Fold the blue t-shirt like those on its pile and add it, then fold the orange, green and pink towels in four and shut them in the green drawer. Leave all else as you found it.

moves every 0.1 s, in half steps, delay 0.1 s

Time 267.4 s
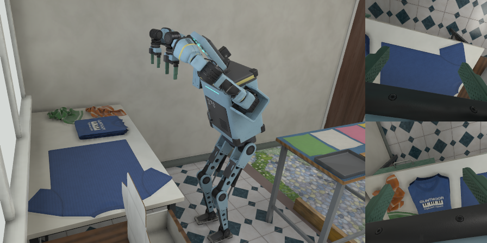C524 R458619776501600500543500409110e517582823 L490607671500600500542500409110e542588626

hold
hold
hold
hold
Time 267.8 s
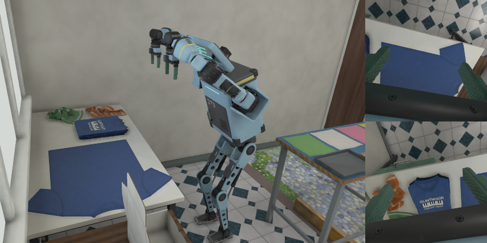C524 R458619777501600500542500409110e517582823 L490607671500600500542500409110e542588626

hold
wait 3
L501500503502500501500
L499502506506502501500
L498504513509502500500
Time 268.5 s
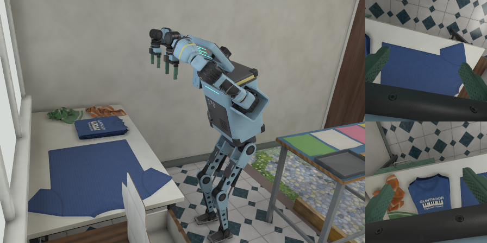C524 R458619777501600500543500409110e517582823 L490607672500600501542501409110e542588626

L499504517513502500500e501502494
L499504521518504500500e504500491
L499504526520504501500e503504488
L499504530524504500500e500508487
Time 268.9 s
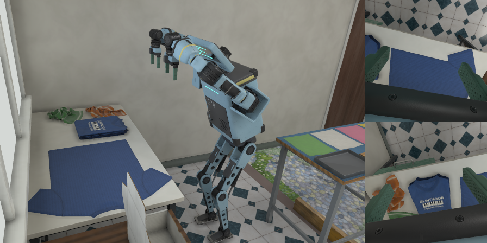C524 R458619777501600500542500409110e517582823 L489608676500599512540511409110e542589625

L501500536529506500500e504508482
L501498540532504498500e501510485
L504492544537504497500e502510481
L504486546540502499500e502512477
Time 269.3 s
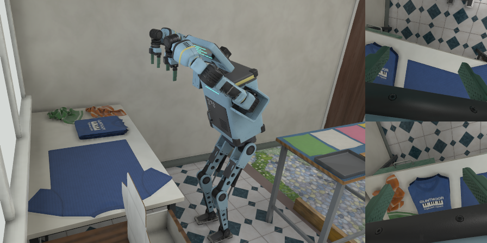C524 R458619776501600500543500409110e517582823 L489608684501594533537530412110e542590622

L504484548543500498500e503516475
L504474548546498496500e505514476
L503466546549498495500e505514476
L503456546552496494500e506516474
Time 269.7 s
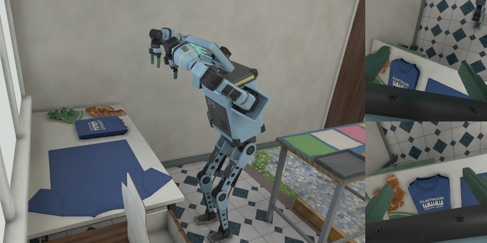C524 R458619777501600500542500409110e516582823 L490603694503579562538556427110e543593617

L499450539553492490500e507522470
L496440531556488489500e507518470
L490436522558484485500e507518470
L483428512559482484500e507522470
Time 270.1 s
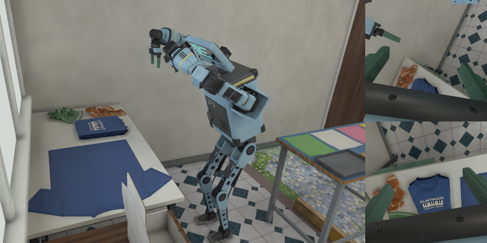C524 R458619777501600500543500409110e517582823 L490591702502548588547577457110e544597611

L475428501560478480500e511524468
L468424487559476477500e510524469
L457430473559472475500e513526468
L449436458557468469500e513524468
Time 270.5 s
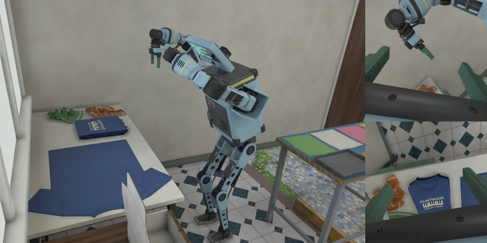C524 R458619777501600500542500409110e517582823 L484576701490507599563578501110e547601605

L439448442557466465500e515526467
L430466429554464461500e518528467
L425482420551462458500e516526470
L422502412547462452500e518526471
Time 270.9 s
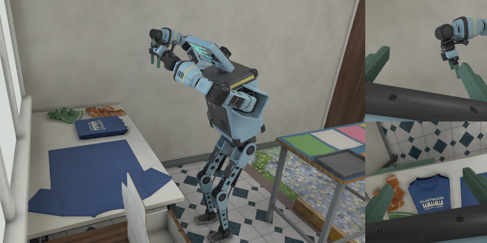C524 R458619776501600500542500409110e517582823 L470566688462474589574549546110e550606598

L424524404545462448500e521528470
L426548399539460446500
L433574399535462441500
L444596403534464439500e521526475
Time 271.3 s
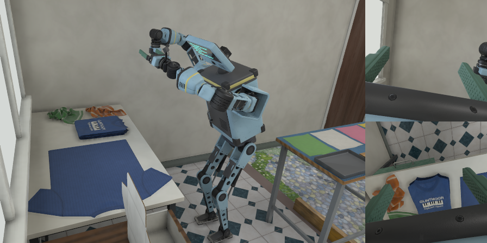C524 R458619776501600500543500409110e517582823 L454573667428471564566501575110e554612592

L460614408529464434500e521530475
L476632415524468432500e523530475
L495642427520472430500e526522477
L515648436518474429500e525516481
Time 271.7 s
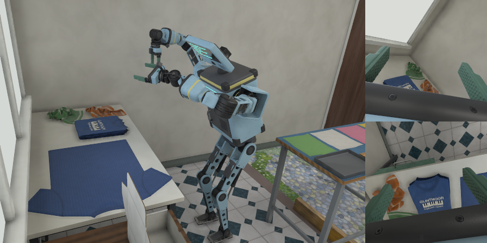C524 R458619777501600500542500409110e516583823 L446599648408502540535458584110e559618586

L531646444514476429500e524514483
L540628444510476432500e519508487
L544600439508474437500e517492493
L545574433505470443500
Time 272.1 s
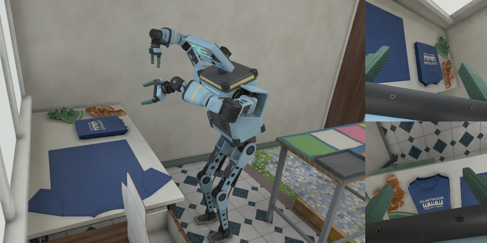C524 R458619776501600500542500409110e517582823 L453628635414545525493442581110e565622582

L549552430505468447500
L553540435504470451500
L559530442503472453500e513468502
L563522448502472454500
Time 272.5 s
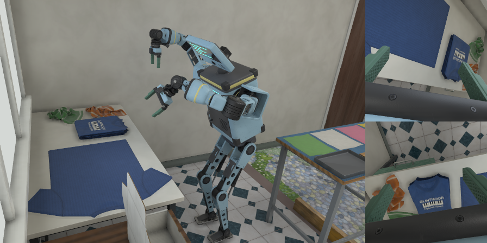C524 R458619776501600500542500409110e517582823 L464639621433574510455449573110e568618581

L566516454503474457500
L568510459502478459500
L566506465502480463500e513476502
L563502470501482465500
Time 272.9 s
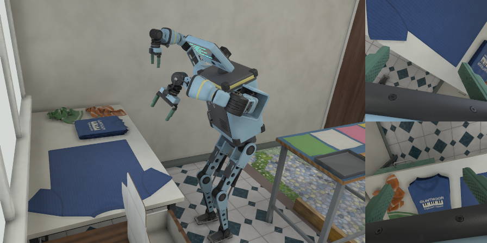C524 R458619777501600500542500409110e517582823 L479642612458591502429466561110e571613581

L561498474502482468500
L559496479503484470500
L552492483501486474500
L549490486500490476500
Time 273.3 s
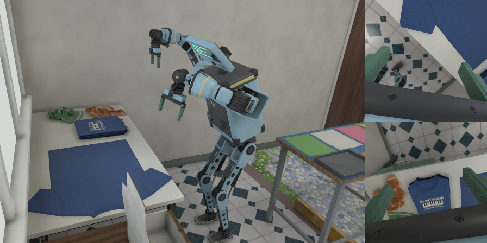C524 R458619777501600500542500409110e517582823 L492641606479598500416482551110e573609581

L544490488501492479500e510484502
L538490489501492483500
L530492492501494485500
L525494494502494487500
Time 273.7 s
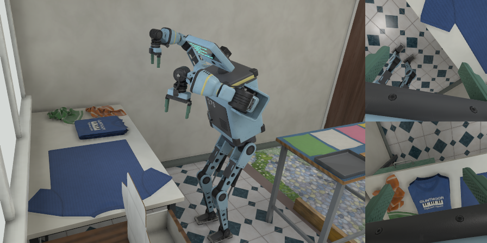C524 R458619777501600500543500409110e517582823 L501639604494600500411494545110e575606581

L518494495500496491500
L512496497501498494500
L507498499
hold
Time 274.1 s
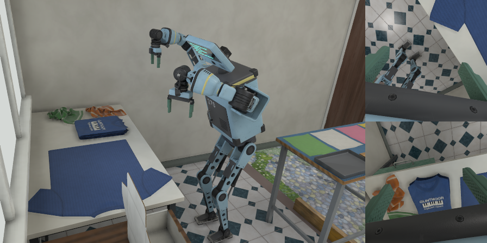C524 R458619777501600500543500409110e517582823 L505638603500600500410500543110e576606582

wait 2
R499500502
R499502506498500499500
R498506514496500498500
R496512522495502497500
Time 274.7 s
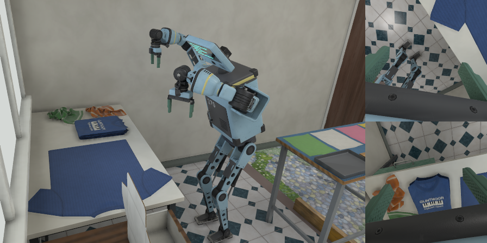C524 R458619777501600500543499409110e517583823 L505638603500600500410500543110e576606581

R494516531492502498500
R494522537490500498500e505530527
R494528541490500498500e507534528
R492536545489500495500e504542533
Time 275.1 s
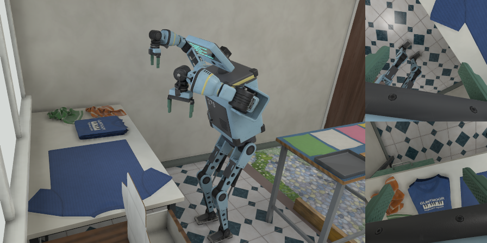C524 R457623783503600494542493409110e517588828 L505638603500600500410500543110e576606581

R492544545486498493500e501552536
R492554545484496492500e499560535
R492566540482494491500e495570533
R491572533482492491500e492578531
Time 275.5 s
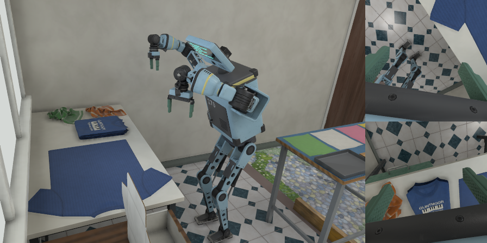C524 R455632792507598483542482411110e517599835 L505638603500600500410500543110e576606581

R491580523482490491500e488580525
R493588510480486491500e484584519
R491594496478482490500e475592510
R490596480478478490500e469594501
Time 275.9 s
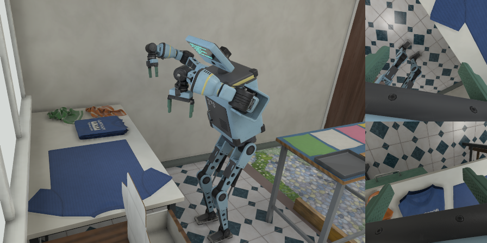C524 R454649797516594470547466419110e515617841 L505638603500600500410500543110e576606581

R491600463480474491500e464594492
R493596446479470492500e458592480
R496592429479466492500e453588469
R490582413481464498500e445576456
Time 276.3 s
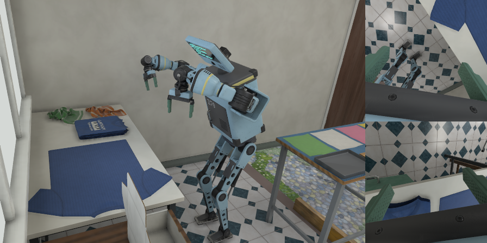C524 R452671790529587459558450436110e507637839 L505638603500600500410500543110e576606581

R478584406484464501500e443572444
R465570401487466509500e440556436
R458558398489468515500e440538431
R459552396492466516500e440528425
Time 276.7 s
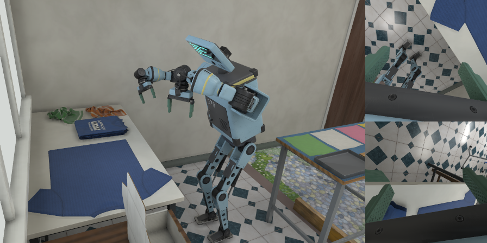C524 R448687770540582458573444461110e494652827 L505638603500600500410500543110e576606582

R461540395495464520500e442514422
R463530396498464523500e445500421
R464520399501464525500e447490420
R466512404506464525500e453482418
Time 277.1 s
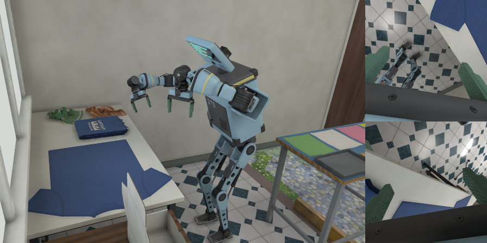C524 R439696747538585465588454485110e482655810 L505638603500600500410500543110e576606581

R468504409508464526500e459478418
R468496418507466528500e465468426
R471492426509466527500e472464429
R470484437509470527500e477462436
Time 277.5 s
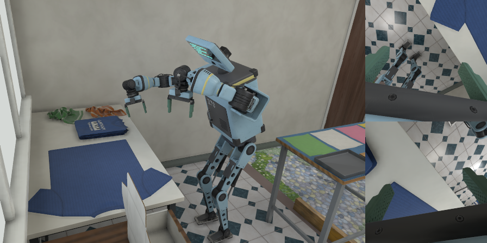C524 R432697727529593479596472509110e472651793 L505638603500600500410500543110e576606581

R472480442510472525500e482462440
R474480452511474523500e486462445
R475478459511478523500e491464454
R478476467508482520500e494468462
